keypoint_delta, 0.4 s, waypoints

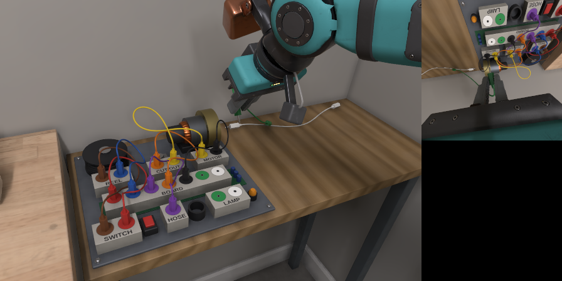R 62 270 501, -28 82 50, -87 1 -50, 13. Camera 461, 3 57 82, 100 -5 0

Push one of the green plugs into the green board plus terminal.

R547583504392452485427452484
